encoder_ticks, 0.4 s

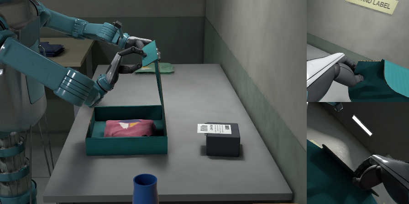R joints 70 16 -111 99 -70 -107 105, 517 -31 296, 100 0 9, -9 0 100, 10, tips 16 41 122, 21 66 124, 6 67 125. L joints 55 55 -61 123 14 -54 132, 559 156 254, 49 -72 -49, -83 -56 0, 0, tips 15 -42 123, 22 -52 125, 5 -57 125. Torso joints 331. Base. Camera 533 -1470 681, 1 94 -35, 100 -2 -1
2849,2234,785,3170,1251,834,3239,10,16,41,122,21,66,124,6,67,125,2677,2672,1359,3444,2208,1436,3553,0,15,-42,123,22,-52,125,5,-57,125,331,0,0,2048

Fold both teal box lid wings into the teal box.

2827,2238,802,3152,1229,853,3244,2,16,42,122,21,59,122,6,58,122,2679,2671,1359,3446,2213,1429,3553,0,30,-74,105,19,-34,116,5,-35,110,331,0,0,2048
